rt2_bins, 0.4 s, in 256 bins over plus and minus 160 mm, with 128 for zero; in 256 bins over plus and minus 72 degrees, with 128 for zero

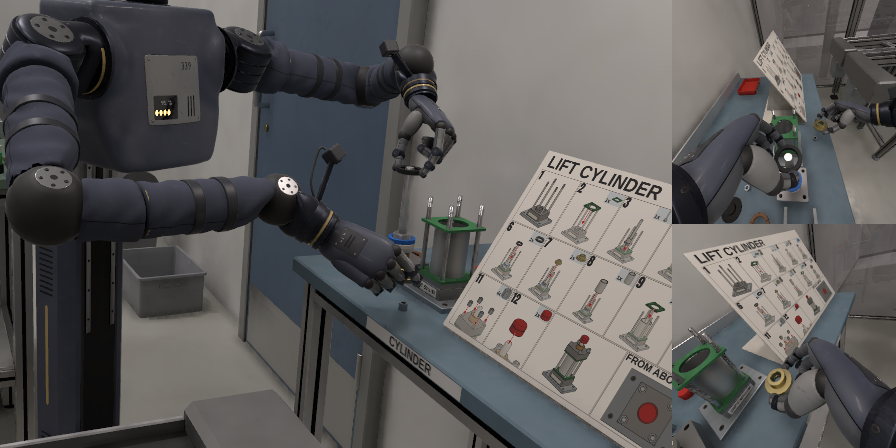R 577 21 64, 20 76 -61, 97 -25 0, 24, tips 15 20 125, 16 72 125, 6 45 63, -10 43 56, -22 41 51. L 487 195 194, -9 -49 -87, -99 17 0, 26, tips 15 -18 124, 15 -73 126, 6 -44 65, -10 -42 58, -22 -41 53. Base. Camera 1055 -956 427, -51 82 -26, 84 54 9

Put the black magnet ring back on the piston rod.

0 128 128 128 128 128 128 233 128 128 128 128 128 128 128 128 128 128 128 128 128 128 128 128 128 79 128 128 128 226 128 128 128 128 128 128 128 128 128 128 128 128 128 128 128 128 128 128
